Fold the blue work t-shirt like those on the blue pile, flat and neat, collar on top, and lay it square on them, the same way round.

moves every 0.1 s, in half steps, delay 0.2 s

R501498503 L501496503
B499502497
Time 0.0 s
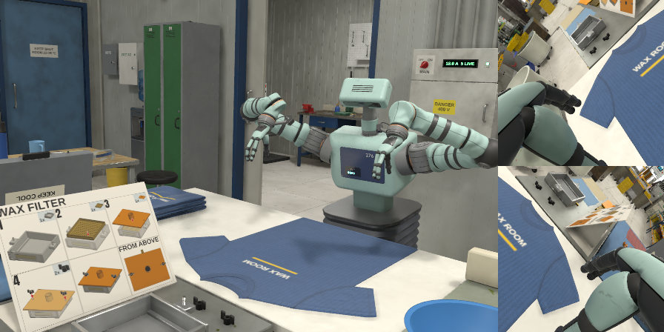C511 R511578672500600500438500421080t513490603i518589604m503590605e504545761 L604577608500600500562500579081t513510603i518411604m503410605e688561619

B498507490
L504498502 B496515480
B494522469
B492529459
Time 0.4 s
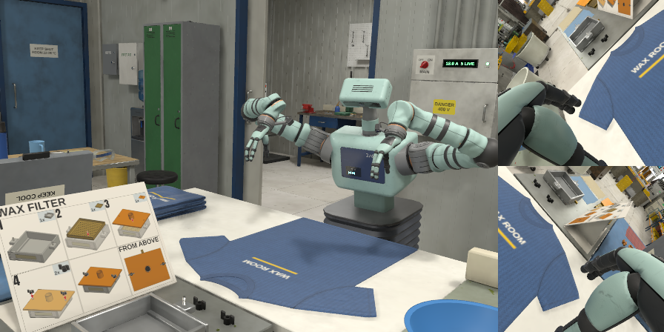C511 R511579675500600500436500423080t513490603i518589604m503590605e508545764 L602577608501600500564500577081t513510603i518411604m503410605e687561617

R507494499 B491535451
B490541443
B489546437
B488550431
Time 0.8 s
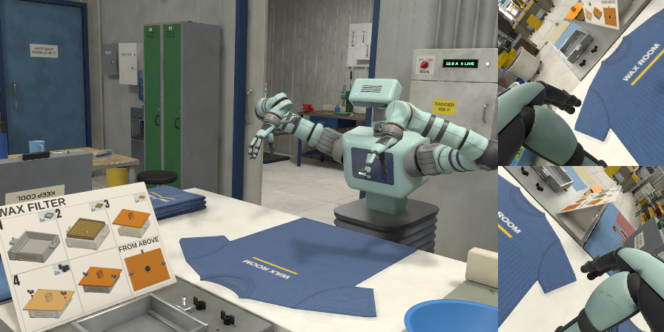C511 R516578685500600500427500432080t513490603i518589604m503590605e520545773 L598577607500600500573500568081t513510603i518411604m503410605e684561608

B487553426
B487555424
B487556422
B487556422
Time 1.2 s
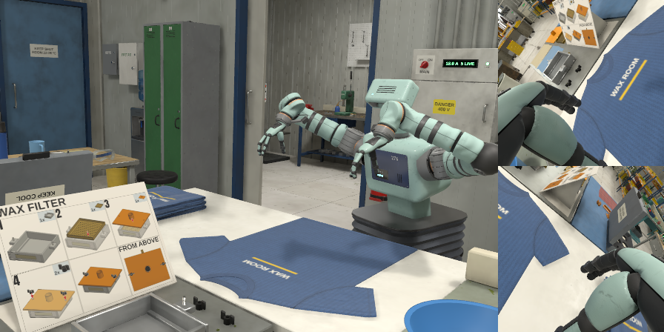C511 R526578701500600500414500449080t513490603i518589604m503590605e548545786 L590577608500600500586500551081t513510603i518411604m503410605e674561590

B487556422
B488554425
B488551430
B489548435
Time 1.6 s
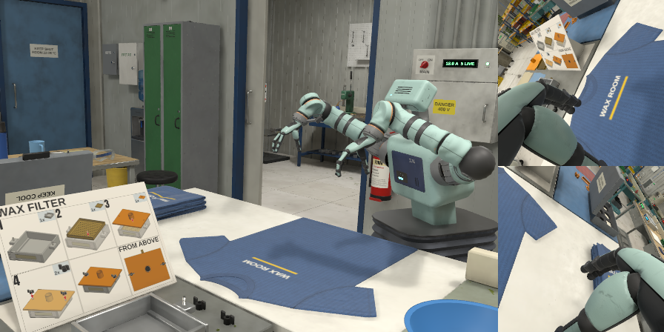C511 R542578716500600500404500471080t513490603i518589604m503590605e583545793 L581577610500600500596500529081t513510603i518411604m503410605e658561573

B490543441
B491537448
B492531456
B493524465
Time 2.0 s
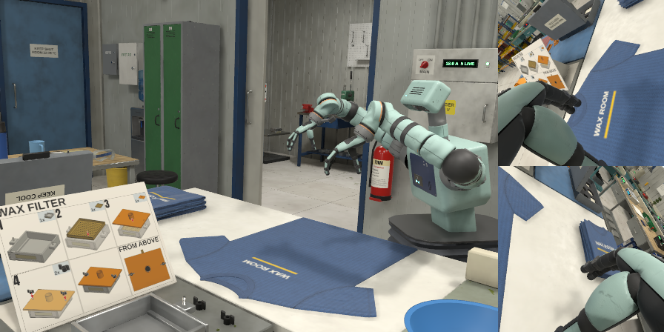C511 R556578724500600500400500490080t513490603i518589604m503590605e613545792 L574578613500600500600500510081t513510603i518411604m503410605e642561562

B495517475
B497510486
hold
hold
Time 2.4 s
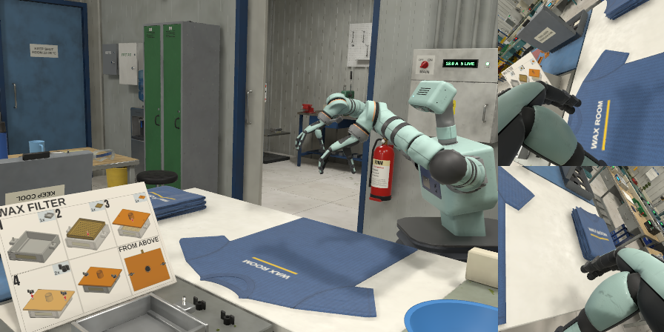C511 R564578728500600500400500500080t513490603i518589604m503590605e629545790 L571578616500600500600500500081t513510603i518411604m503410605e632561557

hold
hold
hold
hold
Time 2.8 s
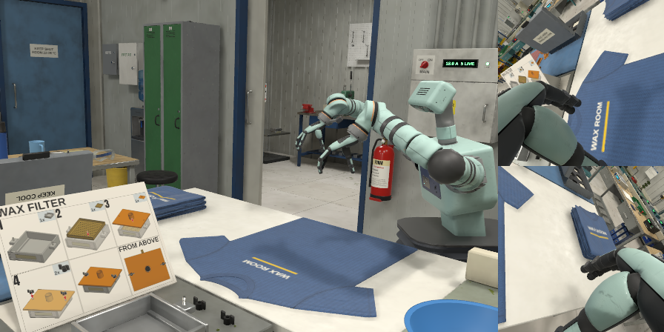C511 R564579729500600500400500500080t513490603i518589604m503590605e630545789 L571578616500600500600500500081t513510603i518411604m503410605e632561557

hold
hold
R509500491500502500500 L495500491497502501500
R515504478500504500500 L490502478497504501500
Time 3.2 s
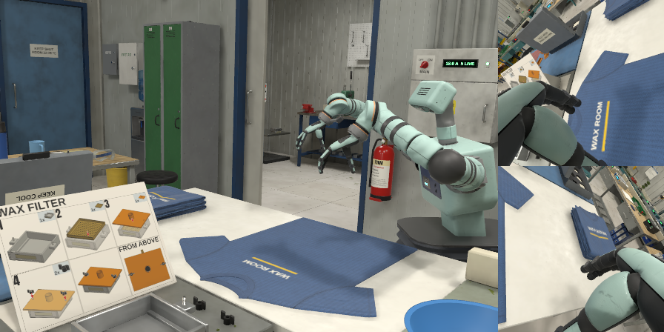C511 R564578728500600500400500500080t513490603i518589604m503590605e630545789 L571577616500600500600500500081t513510603i518411604m503410605e632561557

R520506465500508500500t500505501i500497501m500498500 L485506466497506501500t500495501i500503501m500502500
R527510455500510500500t500502501i500498501 L479510455495508502500t500498501i500502501
R534516445500512500500t500505501i500496501m500497500 L470514445492512503500t500495501i500504501m500504500
R538522436500514500500t500501500 L465518438489512504500t500499500
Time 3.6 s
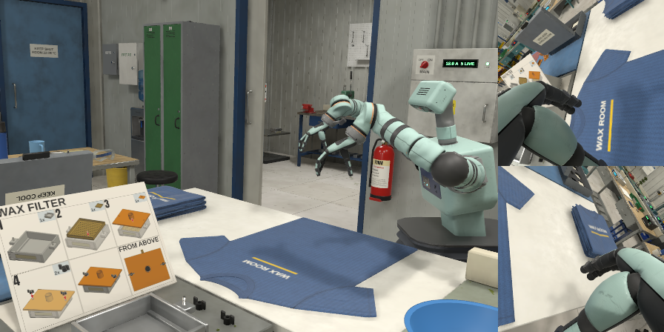C511 R568581721500600500400500506080t513493604i518587605m503588605e627544786 L567579609500600497600500495081t513507604i518413605m503412605e634563555

R543526432500516500500t500504501i500499500m500499500 L462524434489514504500t500496501m500501500
R545530431500518500500t500501500m500497500 L460530433489516504500t500499500i500498499m500503500
R545532431500518500500t500503501i500504499m500499500 L460532433488514503500t500497501i500496499m500501500
R547534431498516499500t500508501i500501500m500498500 L461534436488514503500t500493501i500499500m500503500
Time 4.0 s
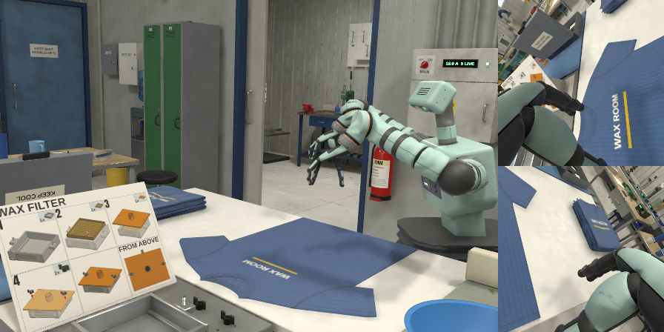C511 R576586708500600500401500516076t513495605i518581607m503587605e621541778 L559584596497600491599502486076t513505605i518419607m503414605e637567553

R545536435498516499500t500501500i500501499m500497500 L462536439489516506500t500499500i500499499
R545538439500518500500t500500499m500495500 L463538441489516506500t500499499m500504500
R547540440500518500500t500498499i500500499 L464540444488514503500i500500499
R546542442500516500500t500501499m500496500 L465544447488514503500t500499499m500503500
